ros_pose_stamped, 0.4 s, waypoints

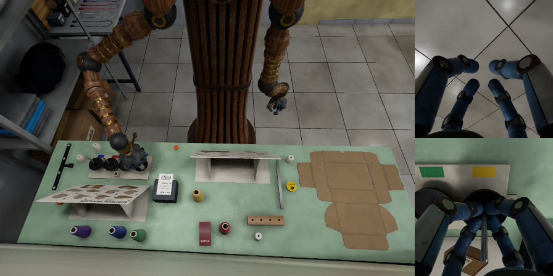R 487 -451 823, -1 0 -100, 70 71 0, 12, tips 0 -15 177, 16 -1 177, 0 16 177, -15 0 176. L -177 441 426, 0 0 -100, 0 -100 0, 30, tips 0 24 178, 25 0 179, 0 -25 179, -25 0 179. Base. Camera 908 17 1975, -46 -7 -89, -6 100 -5
right_pose: {position: {x: 0.4868, y: -0.4506, z: 0.8226}, orientation: {x: -0.379, y: -0.925, z: 0.000, w: 0.003}}
right_gripper: {position: 0.0122}
right_thumb: {thumb_x: 0.0000, thumb_y: -0.0154, thumb_z: 0.1768}
right_index: {index_x: 0.0164, index_y: -0.0008, index_z: 0.1768}
right_middle: {middle_x: 0.0004, middle_y: 0.0163, middle_z: 0.1771}
right_ring: {ring_x: -0.0153, ring_y: 0.0002, ring_z: 0.1764}
left_pose: {position: {x: -0.1774, y: 0.4410, z: 0.4257}, orientation: {x: 1.000, y: 0.000, z: -0.001, w: 0.000}}
left_gripper: {position: 0.0295}
left_thumb: {thumb_x: 0.0000, thumb_y: 0.0244, thumb_z: 0.1784}
left_index: {index_x: 0.0246, index_y: -0.0001, index_z: 0.1787}
left_middle: {middle_x: 0.0000, middle_y: -0.0247, middle_z: 0.1788}
left_ring: {ring_x: -0.0245, ring_y: -0.0001, ring_z: 0.1787}
base: {forward: 0.0000, left: 0.0000, turn_left: 0.000}

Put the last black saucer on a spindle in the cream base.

right_pose: {position: {x: 0.4867, y: -0.4508, z: 0.8152}, orientation: {x: -0.379, y: -0.925, z: 0.000, w: 0.001}}
right_gripper: {position: 0.0000}
right_thumb: {thumb_x: -0.0010, thumb_y: 0.0046, thumb_z: 0.1637}
right_index: {index_x: -0.0136, index_y: 0.0010, index_z: 0.1558}
right_middle: {middle_x: 0.0006, middle_y: -0.0157, middle_z: 0.1541}
right_ring: {ring_x: 0.0138, ring_y: 0.0000, ring_z: 0.1554}
left_pose: {position: {x: -0.1777, y: 0.4411, z: 0.4255}, orientation: {x: 1.000, y: 0.000, z: -0.001, w: 0.000}}
left_gripper: {position: 0.0302}
left_thumb: {thumb_x: 0.0000, thumb_y: 0.0253, thumb_z: 0.1783}
left_index: {index_x: 0.0246, index_y: 0.0000, index_z: 0.1787}
left_ring: {ring_x: -0.0246, ring_y: -0.0001, ring_z: 0.1787}
base: {forward: -0.0001, left: -0.0001, turn_left: 0.000}
